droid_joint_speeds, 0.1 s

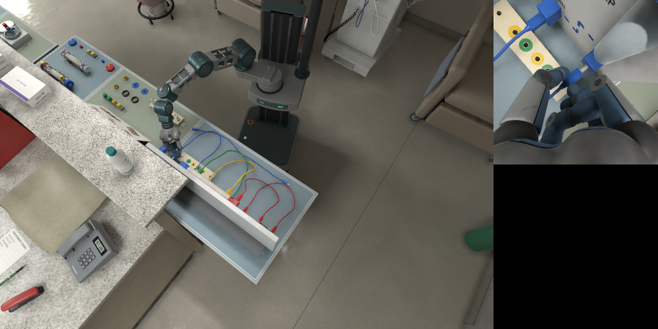R joints 98 -62 64 50 -34 43 96, 603 -384 874, 46 17 -87, -15 -95 -27, 3, tips 0 -27 165, -17 0 124, 0 -5 143, 23 0 95. Torso joints 586. Base. Camera 1149 227 2247, -39 -14 -91, -29 96 -3

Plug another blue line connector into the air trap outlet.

[0.00, 0.00, 0.00, 0.00, 0.00, 0.00, 0.00, 1.00, 0.000, 0.000, 0.000, 0.000, 0.000, 0.000, 0.000, 0.000, 0.000, 0.000, 0.000, 0.000, 0.000, 0.000, 0.000, 0.00]
